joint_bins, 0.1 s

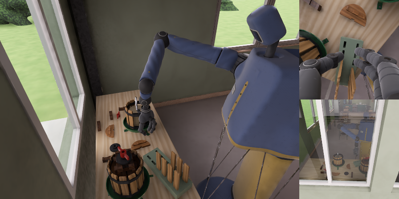R joints 105 15 -115 109 -67 8 -51, 667 32 283, -1 -2 -100, -60 -80 2, 24, tips 0 -24 176, 15 23 178, -15 23 178. Torso joints 775. Base. Camera 471 882 1095, 17 -83 -54, -98 -18 -4

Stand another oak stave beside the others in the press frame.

126 123 131 130 127 125 140 41 128 128 128 128 128 128 128 128 128 128 128 128 128
